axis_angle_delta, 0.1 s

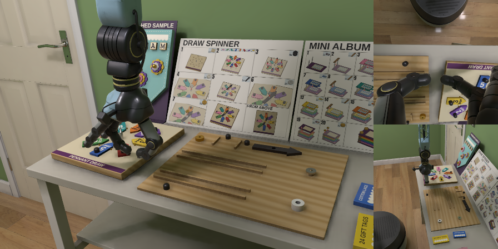R 537 -150 80, 2 7 -100, 17 98 7, 19, tips 0 -22 158, 30 125 157, 0 20 160, -30 123 159. Camera -135 -589 495, 84 36 -40, 36 -93 -8

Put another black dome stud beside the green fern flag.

position: -1.6 -5.7 -1.0; rotation: 0.00 0.00 -1.00 7.5; gripper: 2.0; thumb: 0.0 0.0 0.0; index: 0.0 0.0 0.0; middle: 0.0 0.0 0.0; ring: 0.0 0.2 -0.2
